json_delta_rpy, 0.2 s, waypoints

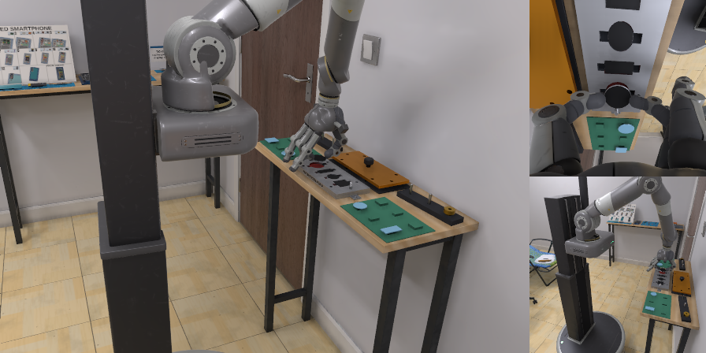R 483 295 894, -2 12 -99, -100 -10 1, 37, tips 0 -31 159, 30 103 173, 0 29 160, -30 95 176. Base. Camera -132 -935 1427, 31 86 -40, 95 -32 3

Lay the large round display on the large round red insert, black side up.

{"arm": {"position": {"x": -1.6, "y": 8.6, "z": -10.9}, "rotation": {"roll": 0.4, "pitch": 0.0, "yaw": 0.0}, "grip": 0.15, "thumb": {"thumb_x": 0.0, "thumb_y": 5.2, "thumb_z": -2.3}, "index": {"index_x": 0.0, "index_y": 5.2, "index_z": -3.6}, "middle": {"middle_x": 0.0, "middle_y": -7.4, "middle_z": -2.7}, "ring": {"ring_x": 0.0, "ring_y": -0.1, "ring_z": 0.1}}}
